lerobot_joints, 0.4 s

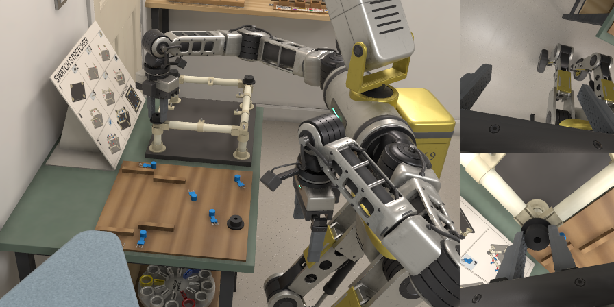R joints 84 54 -75 82 -95 99 154, 504 -339 124, 0 0 -100, -80 61 0, 28. L joints 103 85 -68 140 119 -111 60, 239 295 223, 0 0 -100, 0 -100 0, 110. Torso joints 350. Base. Camera 508 1121 920, -12 -84 -53, -99 11 5
{"right_j1.pos": 83.7, "right_j2.pos": 53.8, "right_j3.pos": -74.9, "right_j4.pos": 81.8, "right_j5.pos": -95.3, "right_j6.pos": 99.2, "right_j7.pos": 154.4, "right_grip.pos": 26, "left_j1.pos": 102.9, "left_j2.pos": 85.1, "left_j3.pos": -68.2, "left_j4.pos": 139.6, "left_j5.pos": 118.5, "left_j6.pos": -110.7, "left_j7.pos": 60.1, "left_grip.pos": 100, "t1.pos": 350.1, "forward.pos": 0.0, "left.pos": 0.0, "turn_left.pos": 0.0}

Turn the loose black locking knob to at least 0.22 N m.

{"right_j1.pos": 83.7, "right_j2.pos": 53.7, "right_j3.pos": -75.0, "right_j4.pos": 81.4, "right_j5.pos": -94.9, "right_j6.pos": 99.2, "right_j7.pos": 116.8, "right_grip.pos": 39, "left_j1.pos": 103.0, "left_j2.pos": 85.1, "left_j3.pos": -68.2, "left_j4.pos": 139.6, "left_j5.pos": 118.5, "left_j6.pos": -110.7, "left_j7.pos": 60.1, "left_grip.pos": 100, "t1.pos": 350.1, "forward.pos": 0.0, "left.pos": 0.0, "turn_left.pos": 0.0}
